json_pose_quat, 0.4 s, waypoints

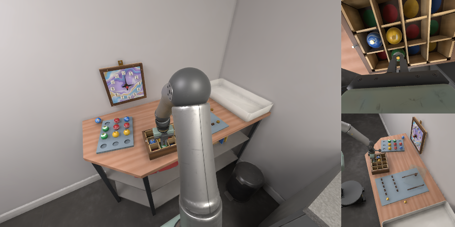R 481 -98 71, 0 0 -100, -21 -98 0, 8. Camera 8 109 704, 69 -37 -62, -47 -88 0
{"arm": {"position": [0.481, -0.098, 0.071], "rotation": [0.000, -0.994, 0.108, -0.001], "gripper": 0.008}}

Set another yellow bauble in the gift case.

{"arm": {"position": [0.481, -0.098, 0.074], "gripper": 0.019}}
